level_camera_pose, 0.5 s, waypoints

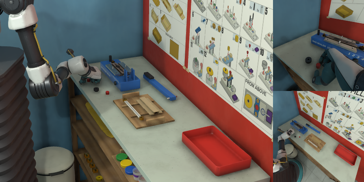R -235 860 1977, -25 85 45, 79 -8 60, 20, tips 17 21 106, 17 69 108, 6 44 74, -10 40 66, -21 39 59. Base. Camera 859, 0 42 91, 100 0 0
R441715744475585545579492560020t500500500i500500500m500500500r500500500l500500500 B500500500

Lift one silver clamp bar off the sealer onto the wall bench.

R446696745484591539583491554021t500500501i500503500m500500499
